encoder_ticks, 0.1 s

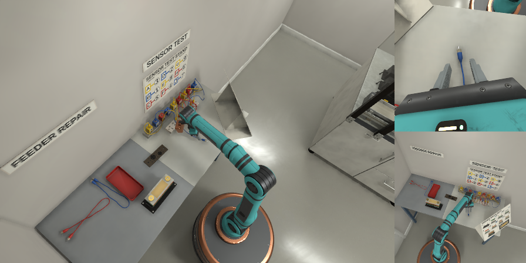R joints 11 6 98 -17 98 -37, 608 -175 53, -43 -21 -88, -45 89 0, 44. Camera 302 538 1339, 22 -48 -85, -77 -62 15
2176,2120,3165,1852,3168,1629,44

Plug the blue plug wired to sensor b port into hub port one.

2179,2119,3171,1854,3165,1636,44
